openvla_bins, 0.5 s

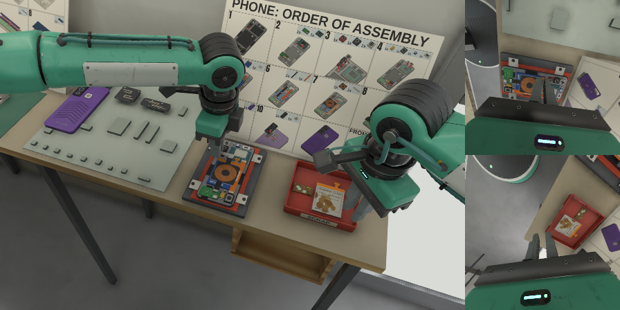R 200 88 571, -4 64 77, -37 -72 58, 13. L -32 -13 712, -5 64 76, 30 -72 63, 6. Camera 594, 5 -64 -77

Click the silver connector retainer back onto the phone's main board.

128 128 128 128 128 128 31 147 131 138 127 127 126 0
